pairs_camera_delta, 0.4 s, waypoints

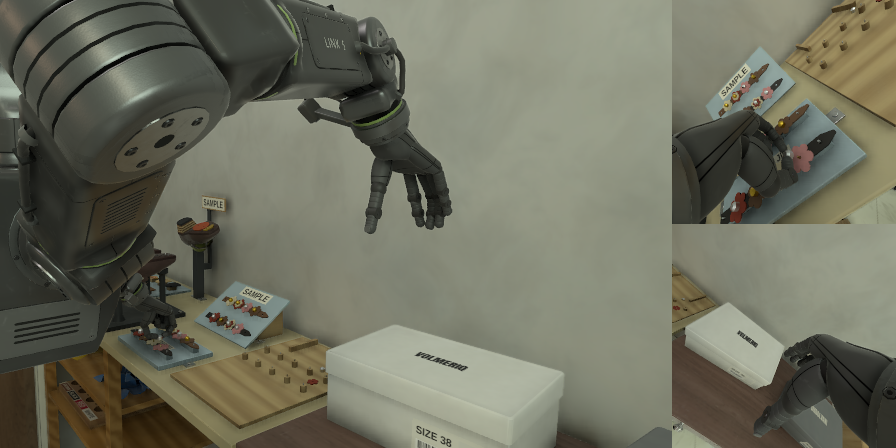R 76 -2 619, -3 99 13, 73 -7 68, 81, tips 13 -10 103, 18 89 104, 3 90 105, -11 90 102, -24 88 86. L -428 280 1240, -2 99 13, -74 7 -67, 2, tips 15 -28 90, 15 -47 92, 5 -38 53, -9 -36 47, -18 -35 42. Base. Camera 494, 2 -99 -13

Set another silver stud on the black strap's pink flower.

R: position x=+0 y=+0 z=+0 | L: position x=+4 y=+14 z=+0 rotation rx=+2.9 ry=-0.2 rz=+2.1 grip=-2 thumb thumb_x=+1 thumb_y=-6 thumb_z=-2 index index_x=+1 index_y=+7 index_z=-4 middle middle_x=+0 middle_y=+0 middle_z=+0 ring ring_x=+0 ring_y=+0 ring_z=+0 little little_x=+1 little_y=+1 little_z=+1 | base forward=+0 left=+0 turn_left=+0.0
